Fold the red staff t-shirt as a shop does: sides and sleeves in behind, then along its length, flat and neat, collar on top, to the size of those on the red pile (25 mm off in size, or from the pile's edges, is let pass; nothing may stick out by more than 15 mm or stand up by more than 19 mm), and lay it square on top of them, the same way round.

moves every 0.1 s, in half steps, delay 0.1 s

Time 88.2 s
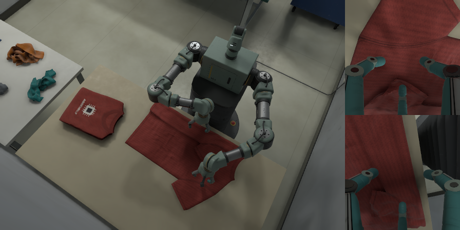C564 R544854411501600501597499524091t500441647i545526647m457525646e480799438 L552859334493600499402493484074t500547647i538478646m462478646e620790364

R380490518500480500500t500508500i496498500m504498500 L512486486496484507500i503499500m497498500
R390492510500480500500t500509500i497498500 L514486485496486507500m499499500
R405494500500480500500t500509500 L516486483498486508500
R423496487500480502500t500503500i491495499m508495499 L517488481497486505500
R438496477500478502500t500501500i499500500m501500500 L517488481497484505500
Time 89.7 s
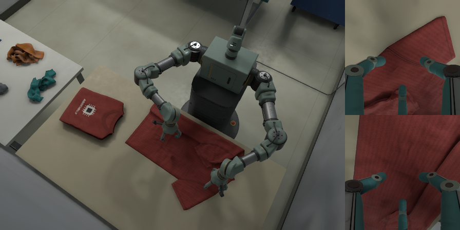C564 R500853389495599491564510576074t500455647i539523647m461523647e466791454 L564854318481597488415478453078t500547647i541477647m459476647e635791363

R459500439493472504500 L524494477497488505500
R461500441493474504500 L524494477499488506500
R463500442492474506500 L524496477499488504500
R464500444495476505500 L524496479499488504500
R464502444495476505500 L524496479497490503500
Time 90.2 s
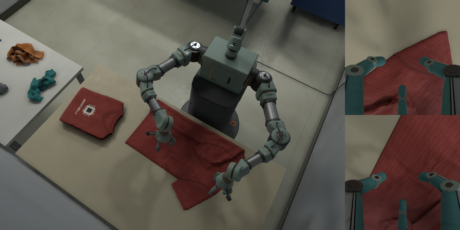C564 R492854376494599486548515586074t500455647i539523647m461523647e469791451 L568853313479597485420474446078t500547647i541477647m459476647e639792363

R466500446495478505500 L521496480497490503500
R469500449493480504500 L519498482497492503500
R475498459495484503500 L516498485497492503500
R483500475496490501500
L505496497
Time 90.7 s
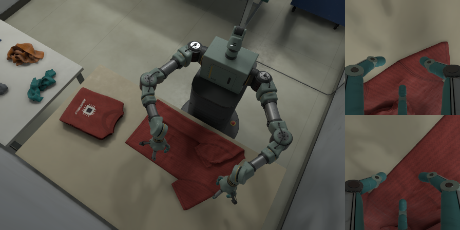C564 R485854364494598482534519592074t500455647i539523647m461523647e474792445 L573853308477596482425471441078t500547647i541477647m459476647e642793363

L501496502500500500500
hold
L499496504
B501499497
B507496485
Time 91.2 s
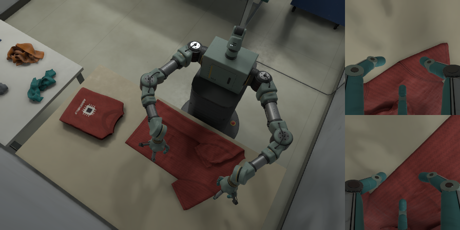C564 R485855363494598481533520592074t500455647i539523647m461523647e474793444 L573853308477596482425471441078t500547647i541477647m459476647e642793363

B514492466
R493500502500500500500 B521488450
B524486442
B524486443
B519489454
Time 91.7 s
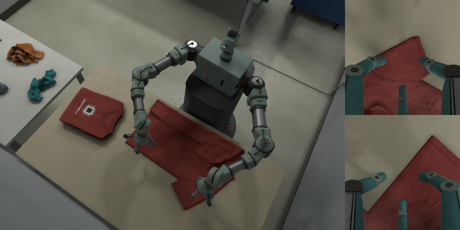C564 R458855375491598482546520587074t500455647i539523647m461523647e462793455 L537854308475596486417471452078t500547647i541477647m459476647e618793354

B511493472
hold
hold
hold
hold
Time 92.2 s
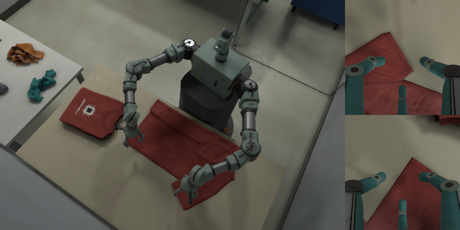C564 R448854383490598482551520583074t500455647i539523647m461523647e454792464 L522852310474596487414471458078t500547647i541477647m459476647e601792349

hold
hold
hold
hold
hold
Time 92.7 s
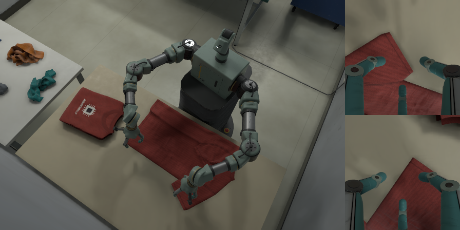C564 R447855383490598483551520583074t500455647i539523647m461523647e454792464 L522853310474596487414471458078t500547647i541477647m459476647e601793349

hold
hold
hold
R500498502 L498498500
R498500500 L497498495
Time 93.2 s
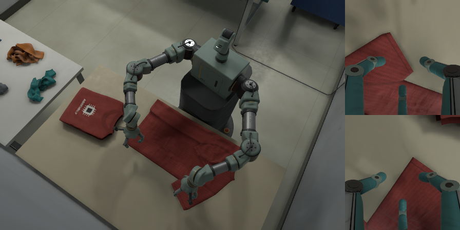C564 R448855383490598483551520583074t500455647i539523647m461523647e454792464 L522853310474596487414471458078t500547647i541477647m459476647e601793349

R495502497502502499500 L495502488500500498500
R493506496 L491506486
R493510496505502497500 L490510483500502498500
R493514496 L488514483500502498500
R493518494504502499500 L490516481500502498500
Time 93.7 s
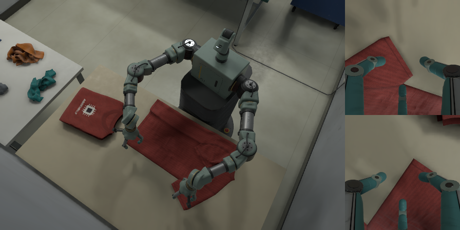C564 R446856381491598485552518583074t500455647i539523647m461523647e456793462 L520855306475596488414472458078t500547647i541477647m459476647e597794350

R491520496502502499500 L490520483
R493524494502502499500 L490524483500500498500
R493526496502502499500 L489526485
R495530497502502499500 L493532488500500498500
R494534499 L496534491
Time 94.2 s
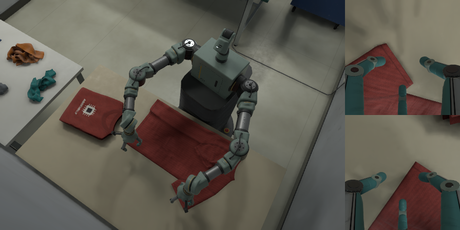C564 R444862380492599488554515583074t500455647i539523647m461523647e458796458 L517861302476596489413474458078t500547647i541477647m459476647e589797351

R498538500 L499538498
R500538502 L500538500
R501526504 L501526502
R501510504500500500500 L501512504
hold
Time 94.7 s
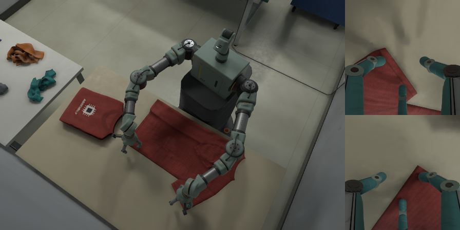C564 R444870379492599488554514583074t500455647i539523647m461523647e459802456 L517869300477597489413474458078t500547647i541477647m459476647e585803352

hold
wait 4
R503498503 L502496507
hold
L503496505
hold
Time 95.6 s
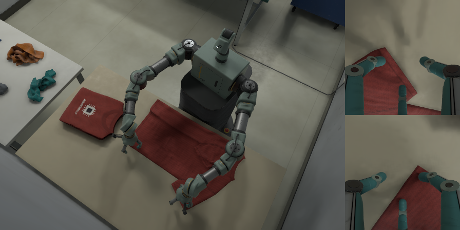C564 R444870379493599488554514583074t500455647i539523647m461523647e460802456 L517869300477597489413474458078t500547647i541477647m459476647e586803352

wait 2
R501500504 L501500504
R501504504 L499504504
R500508502 L499508504
R500512502 L497510503
R500512502 L499512504
R501512502 L499512504
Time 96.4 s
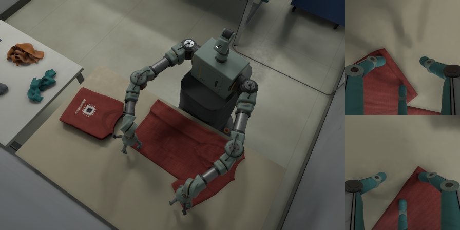C564 R444871379493599488554514583074t500455647i539523647m461523647e460803456 L517871300476597489413474458078t500547647i541477647m459476647e585804352

R500510502 L500510502
L500510502
R500506502m499500500 L500508502i500499500
L500506502
hold
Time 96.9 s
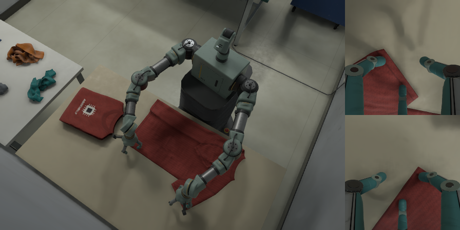C564 R444872379493599488554514583074t500455647i539522646m461522646e460804455 L516872300476597489413474458078t500547647i541477646m459477646e582805353

R502508500
hold
Ri501500501 Li500499501
Lm500499501
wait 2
R501506502t500502499i497499500m502499500 L501506504t500498500i497501500m503502500
Rt500507499i492495499m508495499 L502506507t500493499i491505499m509505499
R503506503t500501500i498499500m501499500 Lt500486497i482510496m517510496
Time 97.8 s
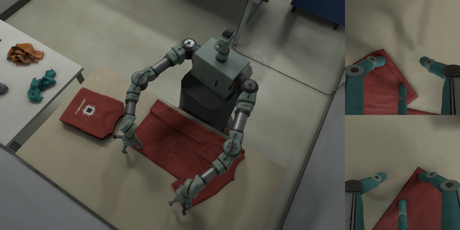C564 R444872379493599489554514583073t500455647i539522646m462522646e461804455 L516872300477597489413474458077t500547647i541477647m460477646e582805353

R506506501t500509499i489494499m511494499 L504506507t500477494i472516491m527515491
R507504504t500502500i498500501m501499501 L504502509t500484497i481510495m519510495
R507504504t500506499i492496499m507496499 L504500509t500507503i510494504m490494504
R507504506t500501501i500501501m500500501 L504498509t500512504i516491506m484491506
R507504504t500504500i495498500m505498500 L502498511t500510503m486492505
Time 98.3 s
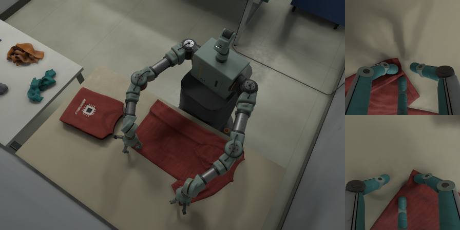C564 R445873379493599489554514583056t500463646i531517645m469517645e460804455 L517873301477597489413474458031t500528644i518489642m481489642e585805352

R505504503t500501501i500501502m500501502 L503504511t500500501i506496503
R505504503t500504500i495498500m505498500 L504508509i504496502m496497502
R505504503t500510497i487494496m512494496 L504508509t500499500i500498501m499499501
R507506504t500502500i498500500m502500500 L504510509t500494498i492502498m506503499
Rt500507498i493497498m508496498 L505508512t500496500i497499501m501500501
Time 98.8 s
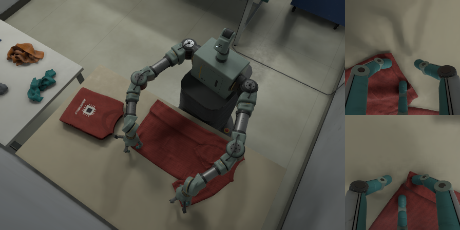C564 R446873379493599488554514583037t500471645i522512644m478513644e460804456 L517872303476596489413474459051t500536647i531485646m471485645e587805352

R506502501t500498501i502502502m498502502 L506508510t500494499i493501499m505502499
R507504504t500505499i495498499m505497499 L506506510t500489497i487505496m513506496
R507504504t500498501i503502502m498502502 L504506509t500499500i500498501m500498501
R507504504t500506499i494497499m506497499 L504504509t500494499i494502499m506502499
R505504503t500500501i503502503m497502503 L504502509t500502502i504497504m496497504
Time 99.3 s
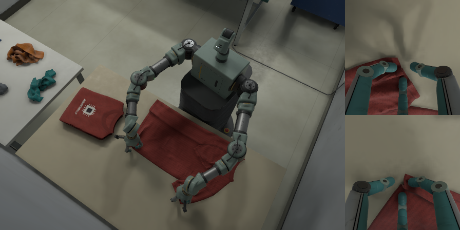C564 R447873379493599488554514583030t500474645i519510643m481510644e460804456 L517873304476597489413474458029t500525644i519490643m481490643e588805351

R507504504t500502501i501502503m498501503 L504504509t500498501i501498503m499498503
Rt500498501m497502502 L503502511t500500501i501498502m498498502
R507506504t500507498i493498498m506497498 L504506509t500492497i491503497m508503497
Rt500502501i500502502m500501502 L503506511t500498500i501497502m498498502
R507506504t500503501i499501502m500500502 L504506509t500495498i495501499m505502499
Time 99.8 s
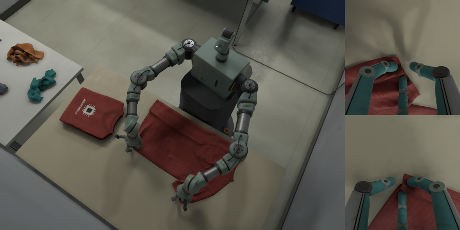C564 R448873379492599488554514583026t500476646i518508644m483509644e459804456 L518873305476596489413474459026t500524645i518492644m483491644e590805351

R505504505t500502501i501502503m499501503 L504502509t500502502i503497504m497497504
R507506506t500504500i499501502m500500502 L504504509t500499502i500498503m499498503
R507506504t500505500 L504504509t500499502i500498503m499498503
R507506504t500506498i494499498m506498498 L504506509t500496501i498499502m501499502
R507506504t500502500i500502502m500501502 L504508509t500495500i498499502m501500502
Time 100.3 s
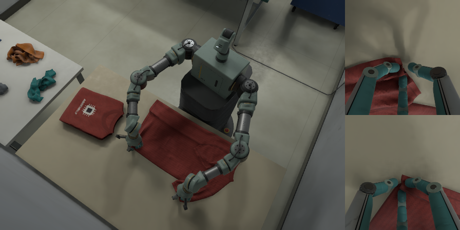C564 R449873380492599488554514583016t500482646i514506645m487506645e459804456 L518873306476596489413474459019t500521647i515494645m486493645e591804350

R507506504t500504501i499501502m501501502 L503508511t500494500i497499502m502500502
R507504504i500502503m500501503 L503508511t500497499i499498501m500498501
R507506504t500504500i499501502m502501502 L504508509t500491496i490503496m509503496
R507508504t500504500i498501502 L504508509t500482490i480509487m519509487
R507508504t500506499i497501501m503500501 L504506509t500476485i473513478m527514479
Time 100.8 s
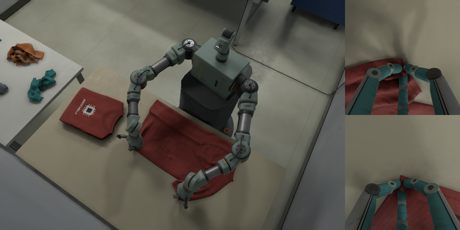C564 R450873380492599488554514583007t500487647i512504645m491504646e459804457 L519874308476596489413474458005t500512645i509497644m491497644e593804350

R507508504t500506500i500503501m503500501 L503506511t500478487i474513480
R507508504t500507499m504499501 L502506509m525512481
R507508506t500507496i493500497m506498497
R505508505t500518490i480492489m518491488
Rt500526483i469486479m528485477
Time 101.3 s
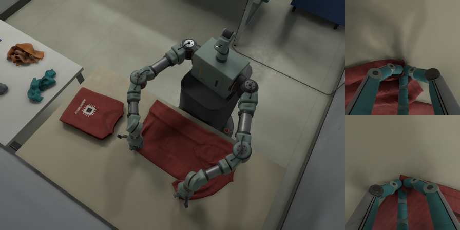C564 R451873380492599488554515583005t500489648i513503646m492504647e459803457 L519874309476596488413473459002t500510645i509498643m492498643e594804350

Rt500527482i469486477m530483475
R501504504
R501504504
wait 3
R503498505 L502498507
R502492507 L504488509
R502488507 L506478510
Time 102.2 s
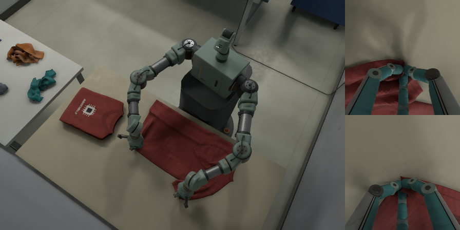C564 R451873380492599488554514583001t500492647i509500644m493503645e459804457 L519874309476596489413474459002t500510645i509497643m492498643e594804350

R502482507 L506470508
R504480507 L506466510t500480487
R504478507 L506466510
R502480507i472492480 L504468509
R502480507t500521485m524481477 L504470507
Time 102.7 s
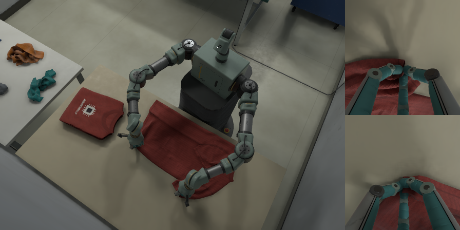C564 R452870381492599488554514583000t500496645i510495643m498506644e458801458 L520869310476597489413474458002t500510645i509497644m492498643e597801349

R502480507 L504468507
R502480507 L506468510
R502480507 L506468510
R502482507 L504470507
L502480507
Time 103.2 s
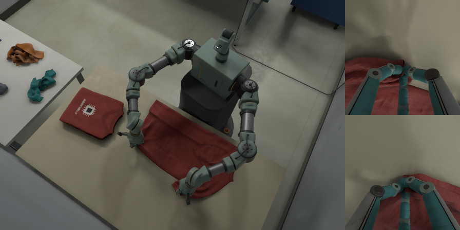C564 R452867381493599488554514583000t500496644i510494643m500507644e457799459 L521862312476597489413474458002t500510645i509497644m492498643e599797349

hold
R500496502
hold
R501496502
hold
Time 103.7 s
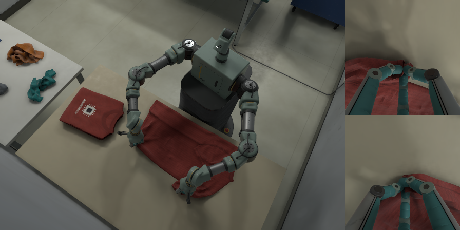C564 R452865382493599488554514583000t500496644i510494643m500507644e457798459 L521860312477597489413474458002t500510645i509497644m492498643e599796349

hold
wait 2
R501496506497500503500 L507480514498492501500
R504494509493500504500 L515466524495484505500
R506490510490500508500 L521452534494478509500
R506488510488500507500 L522452536494476509500
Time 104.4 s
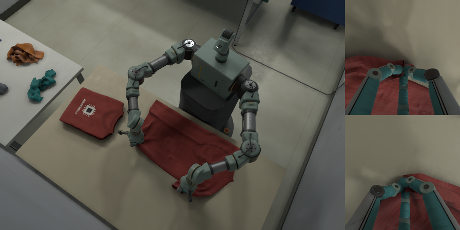C564 R453865382491599486554517583000t500496644i510494643m500507644e456798460 L523857314476596486416472454002t500510645i509497644m492498643e602794349

R506490510488500507500 L520452536494474509500
R504492509488500507500 L519456533494474507500
R503492511490500506500 L519464533496476507500
R504490509490500506500 L522472536497480505500
R506488510490500506500 L522478538497482505500
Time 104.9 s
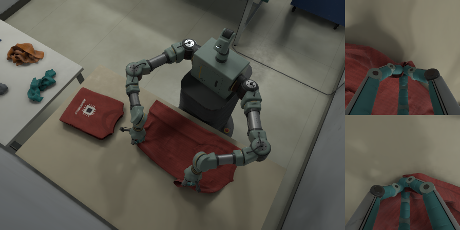C564 R453863383485596478553527581000t500497644i510494643m501507644e453798466 L527848321473594477428465440002t500510645i509497644m492498643e612790349

R506490510488500507500 L524478539497482505500
R506490510488500507500 L522480538497482505500
R504492509488500507500 L522478536494480507500
R506492510490500508500 L522478536495480505500
R504492509490500508500 L521480534497482505500
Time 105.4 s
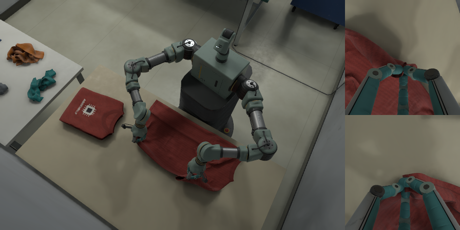C564 R454861385480593470551536578000t500497644i510494643m501507644e450797471 L532844329473591470439459432002t500510645i509497644m492498643e618788349

R504492507 L515486524499488504500
R503494505 L507492514
hold
hold
hold
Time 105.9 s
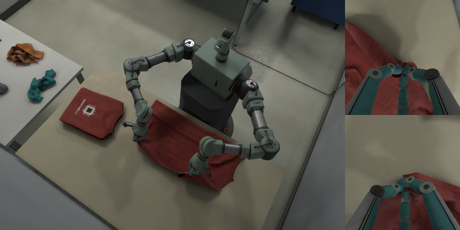C564 R455861385477591466550541577000t500497644i510494643m501507644e449797473 L534842332473590467445457428002t500510645i509497644m492498643e621787349

hold
L500496502498500500500
hold
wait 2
B499500500
B491498500
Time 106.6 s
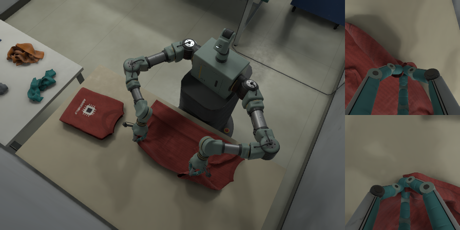C564 R455861385478591466550540577000t500497644i510494643m501507644e449797473 L534842332473590466445457429002t500510645i509497644m492498643e621786349

B476494500
B461490500
B454488501
B455488501
B466491500
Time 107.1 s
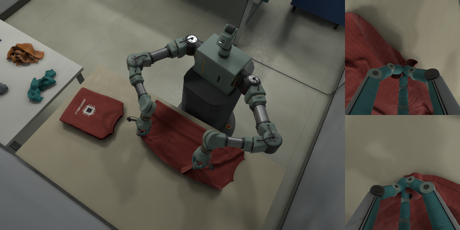C564 R461860397477591466550541577000t500497644i510494643m501507644e455797485 L541842344473590466445457429002t500510645i509497644m492498643e627786361

B483496500
L491510487
hold
hold
hold
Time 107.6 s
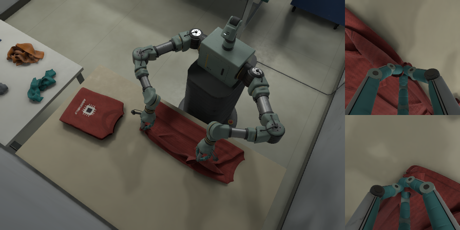C564 R465861405478592467550540577000t500497644i510494643m501507643e460798492 L544843351473590467445457429002t500510645i509497644m492498643e630787370

hold
hold
hold
hold
hold
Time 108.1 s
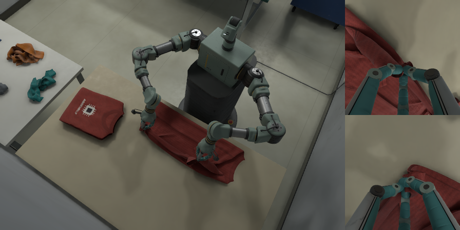C564 R466860406477591466550541577000t500497644i510494643m501507643e460797493 L545841352473590466445457429002t500510645i509497644m492498643e631786370

hold
hold
hold
R501502504495500503500 L512504519500494502500
R502506507491500504500 L524512535497486505500
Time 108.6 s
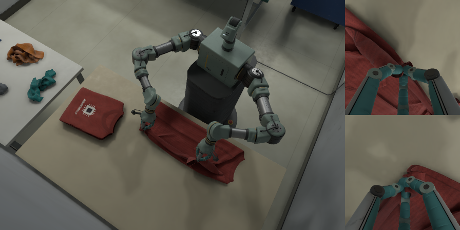C564 R466861405478591466550541577000t500497644i510494643m501507643e460797493 L545842352473590466445457429002t500510645i509497644m492498643e631786370

R506510510488500505500 L534518547496482507500
R506508510488500507500 L536518548494480507500
R508508508490500508500 L534520547497482505500
R506510508490500508500 L534522547497482505500
R506510508490500508500t500520486 L530528544497480505500
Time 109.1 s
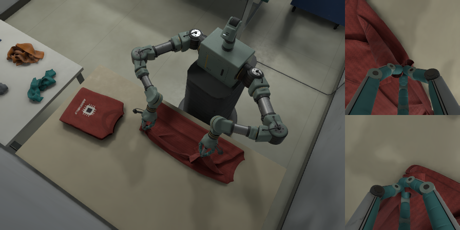C564 R467863406473587459548549573000t500497644i510494643m501507643e458801496 L552846361474588460457452423002t500510645i509497644m492498643e636789370

R506512510488500507500 L528534544494478507500
R506510510488500507500 L523542541494476507500
R506512510488500505500 L522546538494476507500
R506510508490500506500 L520550536496476507500
R506510508490500508500 L517550531494476507500e468524494
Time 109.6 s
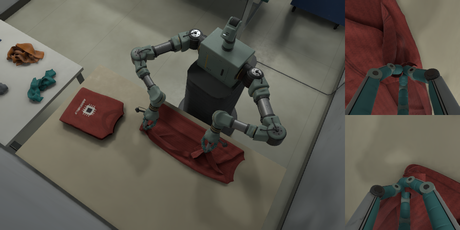C564 R468865407469582452545557569000t500497644i510494643m501507643e457804499 L557854369476585453471448420002t500510645i509497644m492498643e635793369

R507508506490500508500 L514552528494478507500e456488495
R507508506490500508500 L511552523494480507500e434444500
R505506505493500504500 L509536514497484505500e441438504
Le462458505
L505502503
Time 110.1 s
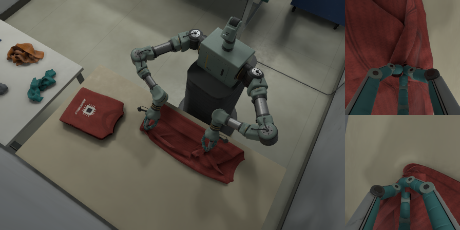C564 R469868408465577447542564565000t500497644i510494643m501507643e457807500 L560866374480582446487443418002t500510645i509498644m492498643e624789369

R501496502
hold
hold
hold
hold
hold
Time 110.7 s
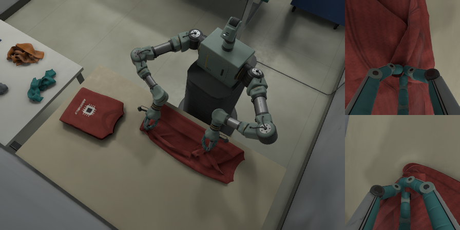C564 R469868409465577446542564564000t500497644i510494643m501507643e457807500 L561866374480582446489444418002t500510645i509498644m492498643e623787369

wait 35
Ri471493480m522482478
R499498504t500517489i474494483m518483482 L502498500t500483489i476511483m522510484
R499498506500500498500t500506496i484500493m506489493 L506498501502502499500t500493496i488504494m510503495
R496498509503500497500t500490501i501509501m489499501 L508498500503502497500t500505501i502496501m497496502
R498496510t500491502i502509503m488500503 L508496500505502497500t500509502i507493503m492493503
R496496509504502499500t500485502i510514504m480507504 L506496499505502497500t500513502i511491503m488491503
R496496509502502499500t500493502i504509503m490503503 L508496500505502497500t500507501i508494502m491494502
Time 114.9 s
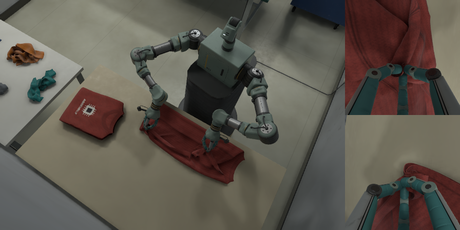C564 R468868409466578447543563565004t500490645i512499644m495506644e456807501 L562866374481583448487445417009t500514645i511495645m490495645e625787369

R496498507505500497500t500489500i509510501m488505501 L508496502505504497500t500508501i508495501m492495501
R496498509t500497500i502504500m497500500 L508496502505504497500t500503500i503498500m496498500
R498496508503500497500t500490500i508506500m491504500 L508498502505502497500t500507500i506497500m494496500
R498496510502500499500t500497500i503502500m497501500 L508498500505502495500t500503500i503499500m497498500
R498496508502500499500t500490500i509505500m491505500 L508498500t500508500i507496500m493496500
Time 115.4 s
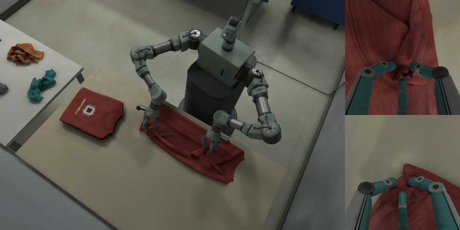C564 R467868411467580450544560567033t500475647i521512647m479512647e456806503 L564866374482586452484449415036t500527647i523487647m477487647e629786369

R496498509504500499500t500497500i503502500m497502500 L508496500505502497500t500503500i503498500m497498500
R496498509505500497500t500490500i509505500m491505500 L508496500505502497500t500508500i507495500m493496500
R496496509t500497500i503502500m497502500 L508496500505502497500t500503500i503498500m497499500
R498496508503500497500t500491500i509505500m491505500 L508498500505502497500t500509500i508496500m492496500
R498496510503500497500m494504500 L508498502505504497500t500506500
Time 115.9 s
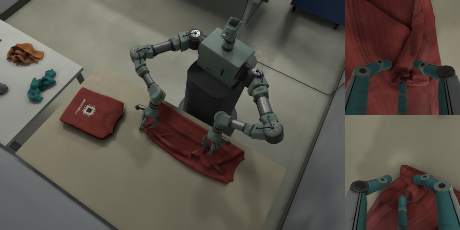C564 R466868413468582452545557568051t500466647i529517647m471516647e455805503 L565866374484588455482453414052t500534647i529483647m471483647e631786370

R498498516508500494500 L515496508508504494500
R499496522512500493500 L519496513510506492500
R502496525517500490500 L524496518514506491500
R502496525519500488500 L524498520516506494500
R502496525519500488500 L524498520516506494500
